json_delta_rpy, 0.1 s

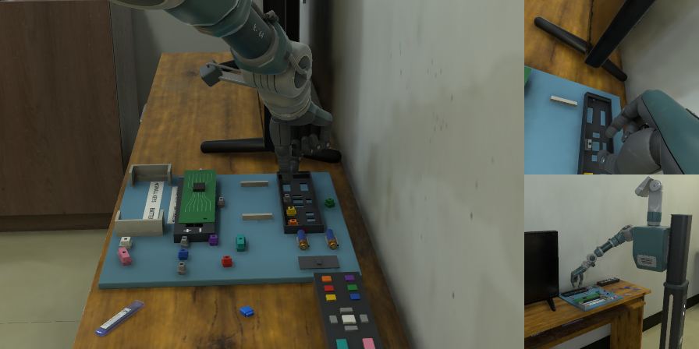R 609 -41 69, 2 4 -100, 61 79 4, 8, tips 15 30 124, 16 64 125, 6 43 74, -9 40 66, -21 39 60. Base. Camera 253 -1047 516, 27 88 -39, 95 -30 -1

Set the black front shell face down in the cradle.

{"arm": {"position": {"x": -1.2, "y": 0.1, "z": 1.2}}}
